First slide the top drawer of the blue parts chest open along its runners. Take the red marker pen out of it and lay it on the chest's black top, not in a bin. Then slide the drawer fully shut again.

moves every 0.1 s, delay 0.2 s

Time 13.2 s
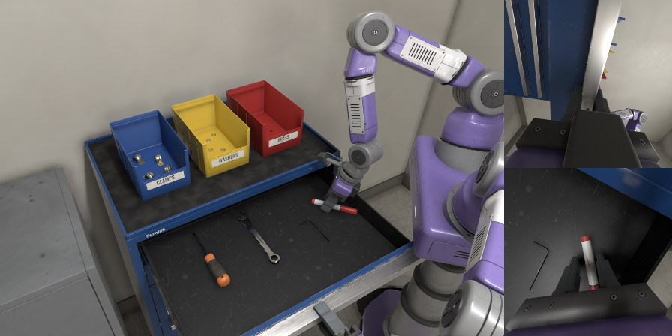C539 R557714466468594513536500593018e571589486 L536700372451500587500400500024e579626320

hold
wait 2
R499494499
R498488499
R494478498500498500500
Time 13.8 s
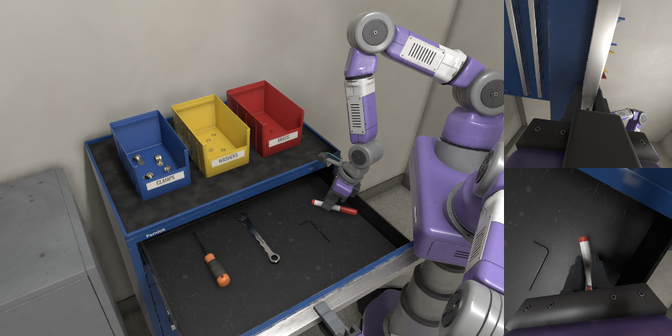C539 R556713466468594513536500593016e572588485 L536700372451500587500400500024e579626320

R490470498499495500500
R484463499499491501500
R479460501499487501500
R476458503498484502500
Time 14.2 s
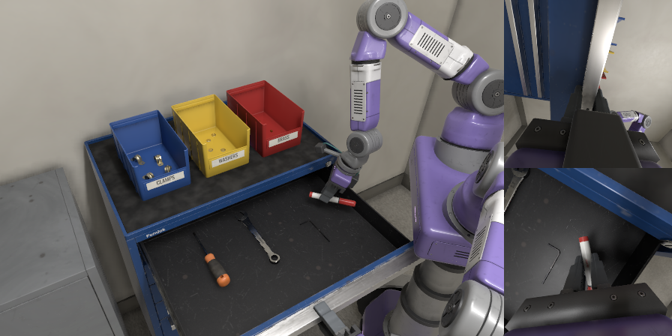C539 R552701465467594509529501596016e579575485 L536700372451500587500400500024e579626320

R474458506498482502500e530465497
R474464513499482502500e525473494
R473472519500482503500e517483493
R472485527501482501500e505495493
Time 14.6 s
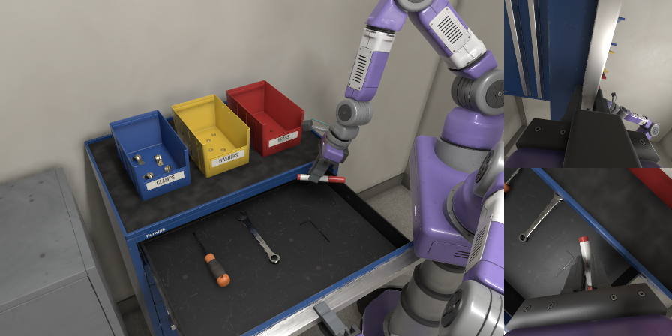C539 R541683468463593498504504600016e591561484 L536700372451500587500400500024e579626321

R472496533502483499500e493506494
R475506531503485498500
R479510525503488499500
R487513516502493499500
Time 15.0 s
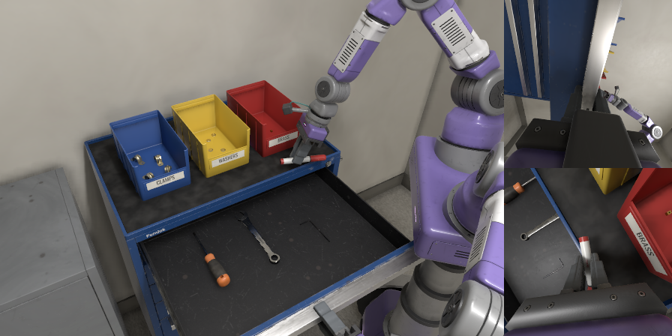C539 R529680481465593491479501598016e589562482 L536700372450500587500400500024e579626320

R494514508501497499500
R498511502
R500507500
R501503500
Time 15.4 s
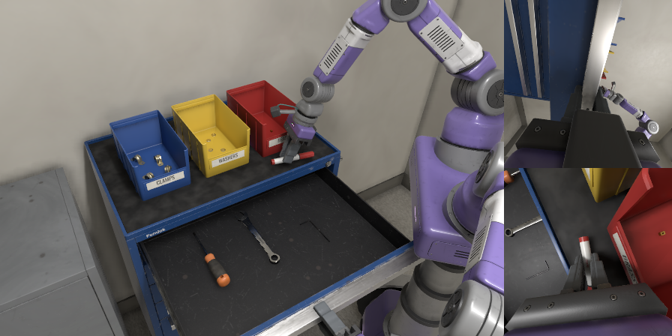C539 R525686485467594491472500596016e584567484 L536700372450500587500400500024e579626320

hold
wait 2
R500500500500499500518
hold
hold
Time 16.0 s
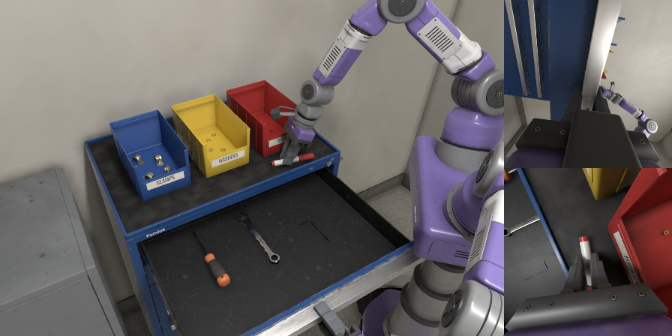C539 R526687485467594491472500596016e584568485 L536700372450500587500400500024e579626320

hold
hold
hold
R501497500 L498499502
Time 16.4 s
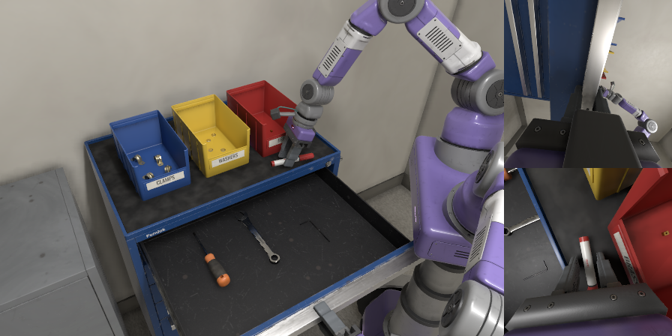C539 R526687486467594490471500596034e584568485 L536700372450500587500400500024e579626320

R502494499 L494499509
R503488499 L487499521
R504481500 L479499535
R507474499 L473499545
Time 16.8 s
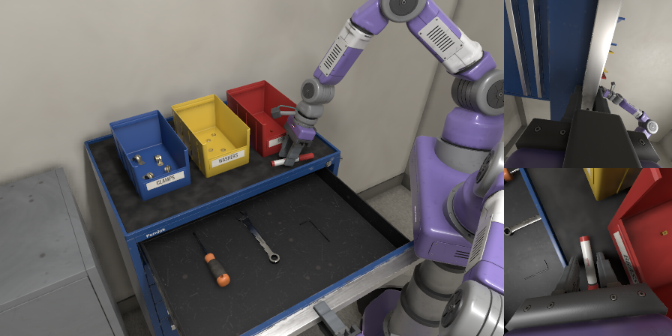C539 R526685485467594490471500596034e586566483 L535700373450500587500400500024e578626321

R513470497 L471499549
R519467494500500500540 L471499549
R524465491500500500540 L471499548e477507521
R527465490500500499540 L471499549e476506523
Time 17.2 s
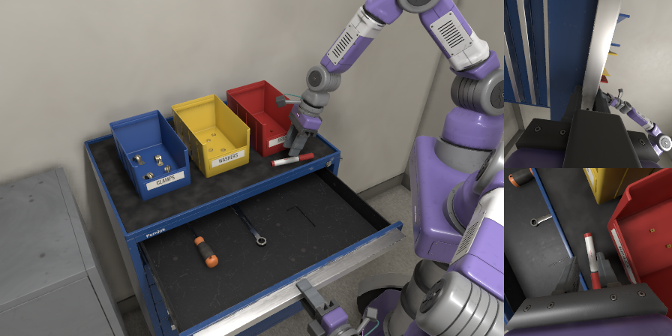C539 R531673484467594490471500596034e596556478 L525700391450500587500400500024e570628327

R526467490500500499540 L471499549
R521474492500500500540 L471499549
R514482494500500500535 L471499548
R508491497 L471499548
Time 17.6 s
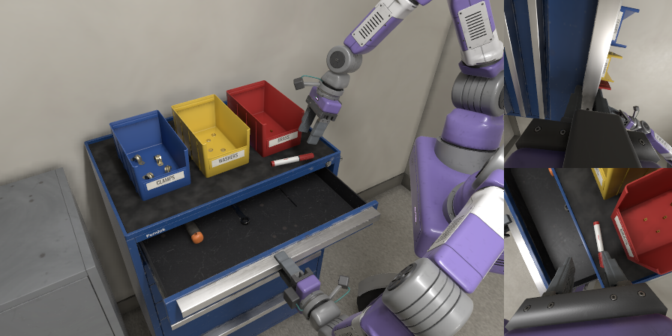C539 R542658480467594490471500596066e612547473 L514700411450500587500400500024e561632337

R502496499 L471499548
L472499545
L475499541
L479499533
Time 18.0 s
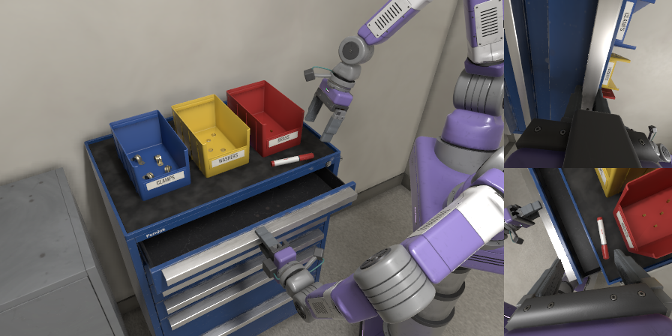C539 R545654478467594490471500596094e615545472 L502700431450500587500400500024e553637349

L483499526
L488499519
L491499513
L493499509
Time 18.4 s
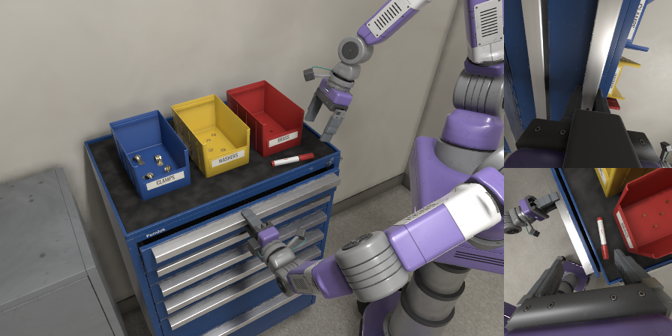C539 R545654478467594490471500596094e615546472 L494700445450500587500400500024e550640358

L495499506
L497499503
R501500499 L497499502
L497499503
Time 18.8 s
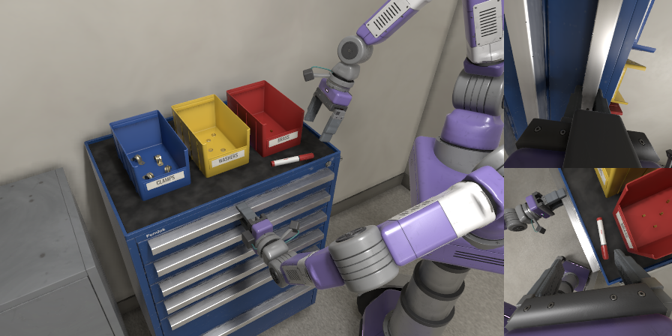C539 R545654479467594490471500596094e615546472 L492700449450500587500400500024e549641361

L496499504
L496499504500500500531
hold
hold
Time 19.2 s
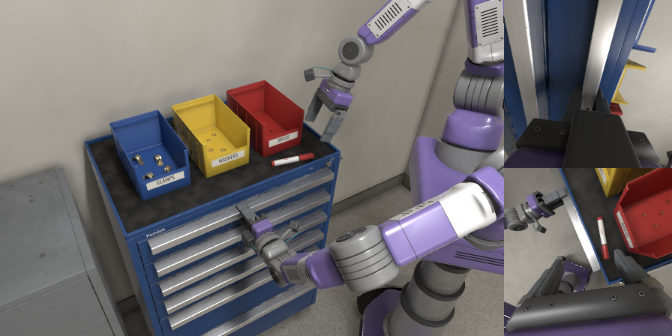C539 R545654478467594490471500596094e615546472 L492700449450500587500400500024e549641361

hold
hold
hold
L503500496
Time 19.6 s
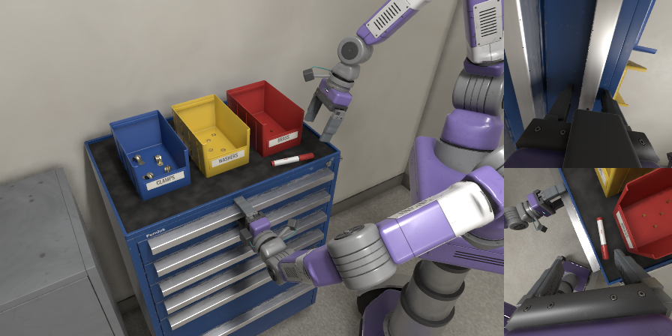C539 R545654479467594490471500596094e615546472 L491699450450500587500400500055e548641362

L505500491
L511500481500500500539
L518500469
L522500461
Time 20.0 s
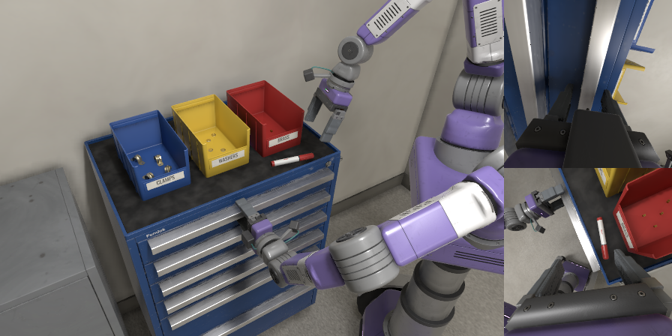C539 R545654479467594490471500596094e615546472 L493699446450500587500400500055e550640358

L523500460
L520500467
L514500477
L507500487
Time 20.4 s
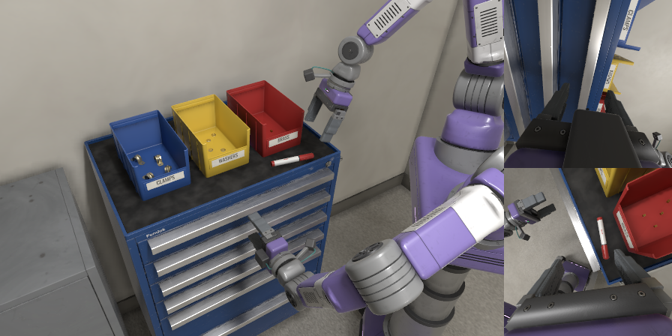C539 R545654479467594490471500596094e615546472 L503699430450500587500400500083e555636346

L502500494
hold
hold
L500500501
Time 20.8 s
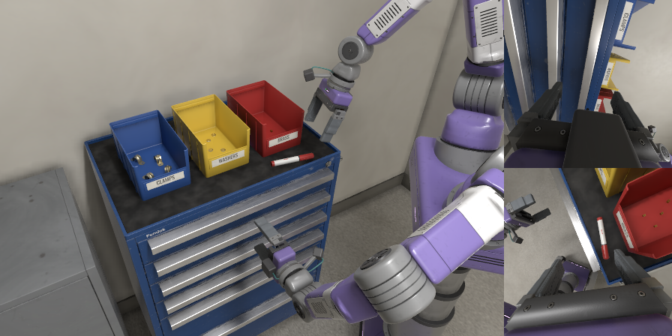C539 R545654479467594490471500596094e615546472 L504699426450500587500400500094e556635344

hold
hold
hold
hold
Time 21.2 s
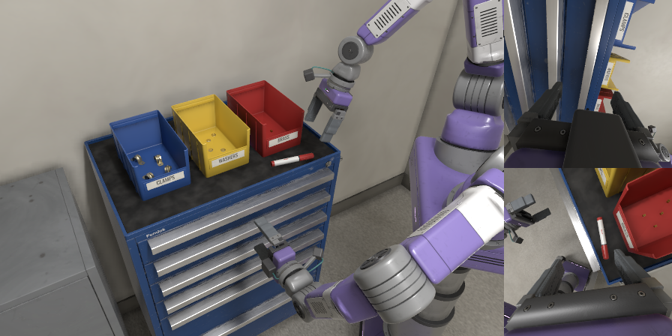C539 R545654479467594490471500596094e615546472 L504699426450500587500400500094e556635344

hold
hold
hold
hold
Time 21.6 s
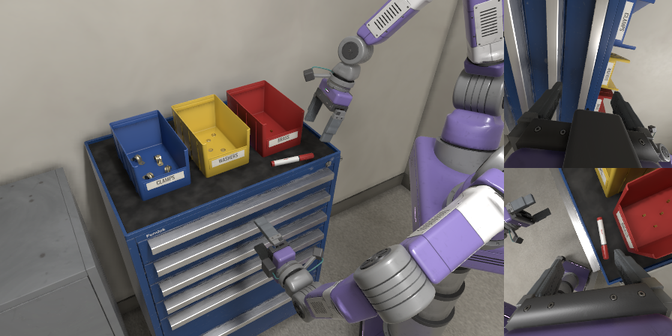C539 R545654479467594490471500596094e615546472 L504699426450500587500400500094e556635344

done
